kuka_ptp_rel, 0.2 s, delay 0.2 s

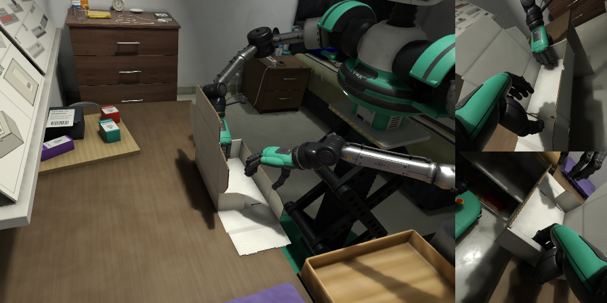R joints 69 46 -87 88 99 -53 -59, 476 -128 779, 3 -9 -100, 0 100 -9, 30, tips 15 24 124, 21 68 124, 4 69 125, -12 70 121, -28 72 109. L joints 61 68 -79 122 68 -29 -2, 436 113 869, 15 -17 -97, -54 81 -22, 57, tips 15 -11 124, 21 -83 126, 4 -83 125, -12 -83 121, -28 -85 109. Torso joints 263. Base. Camera 823 692 1402, -34 -75 -56, -93 34 11

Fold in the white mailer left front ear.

R: GRIP(31.3)
R: SET_index({index_x 0.1, index_y 1.2, index_z 1.5})
L: PTP_REL {A1 -3.88, A2 0.98, A3 3.01, A4 -6.32, A5 14.10, A6 -3.99, A7 -18.39}
L: GRIP(57.6)
